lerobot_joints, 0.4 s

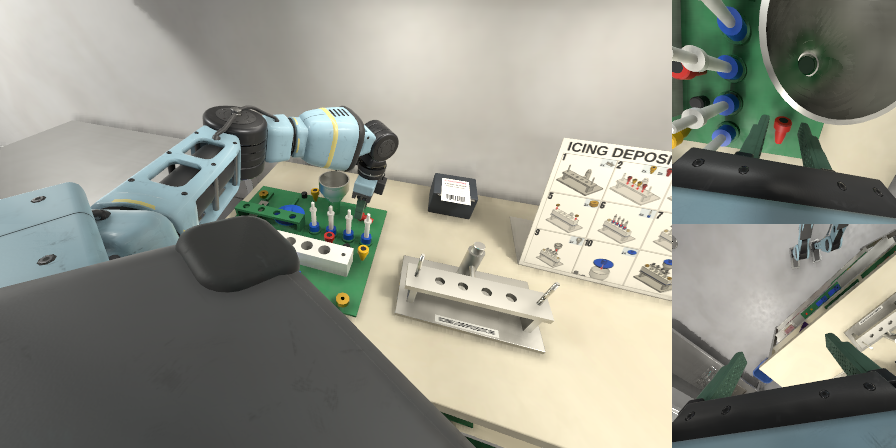R joints 4 131 42 106 -44 98 -141, 349 -314 1305, 0 0 -100, 0 100 0, 110. L joints 103 49 -101 66 88 -82 -43, 554 450 928, -6 11 -99, 88 48 0, 41. Torso joints 481. Base. Head 48 43. Camera 115 62 1409, 49 55 -68, 75 -67 0
{"right_j1.pos": 4.3, "right_j2.pos": 131.2, "right_j3.pos": 41.5, "right_j4.pos": 106.0, "right_j5.pos": -43.8, "right_j6.pos": 98.2, "right_j7.pos": -140.6, "right_grip.pos": 100, "left_j1.pos": 103.0, "left_j2.pos": 49.3, "left_j3.pos": -101.3, "left_j4.pos": 66.5, "left_j5.pos": 88.5, "left_j6.pos": -82.0, "left_j7.pos": -43.4, "left_grip.pos": 37, "t1.pos": 480.9, "forward.pos": 0.0, "left.pos": 0.0, "turn_left.pos": 0.0, "pan.pos": 48.3, "tilt.pos": 42.7}

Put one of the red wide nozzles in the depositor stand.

{"right_j1.pos": 4.3, "right_j2.pos": 131.2, "right_j3.pos": 41.5, "right_j4.pos": 106.0, "right_j5.pos": -43.8, "right_j6.pos": 98.2, "right_j7.pos": -140.6, "right_grip.pos": 100, "left_j1.pos": 101.6, "left_j2.pos": 48.7, "left_j3.pos": -103.1, "left_j4.pos": 65.1, "left_j5.pos": 89.0, "left_j6.pos": -79.1, "left_j7.pos": -43.5, "left_grip.pos": 37, "t1.pos": 481.0, "forward.pos": -0.1, "left.pos": 0.0, "turn_left.pos": 0.0, "pan.pos": 48.2, "tilt.pos": 42.7}
